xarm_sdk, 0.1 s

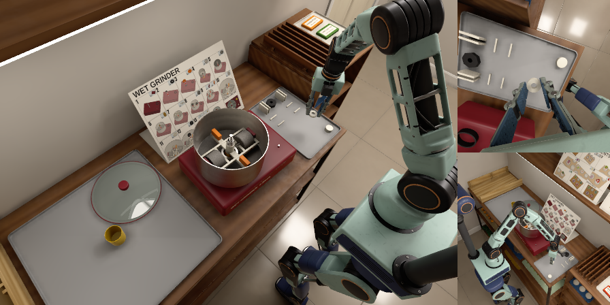R 429 -217 118, 0 0 -100, -83 -56 0, 31. Base. Camera 158 552 926, 37 -40 -84, -69 -72 4
arm.set_servo_cartesian([428.9, -216.5, 118.4, 179.9, 0.0, -56.2])
arm.set_gripper_position(190)
base.move(0.0, 0.0, 0.0)

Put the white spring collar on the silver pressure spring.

arm.set_servo_cartesian([439.1, -162.3, 153.3, 179.7, 0.4, -56.2])
arm.set_gripper_position(119)
base.move(0.0, 0.2, 0.0)
